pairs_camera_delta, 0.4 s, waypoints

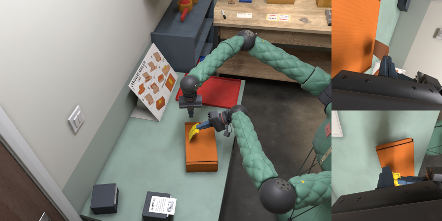R 130 22 1518, 10 69 72, 99 -5 -9, 0. L 169 85 1493, -86 33 39, -51 -60 -62, 0. Base. Camera 1320, -10 -69 -72

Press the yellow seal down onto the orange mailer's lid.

R: position x=+0 y=+1 z=+0 grip=+1 | L: position x=+16 y=+11 z=+6 rotation rx=+0.0 ry=+0.0 rz=-0.1 grip=+2 | base forward=+0 left=+0 turn_left=+0.0
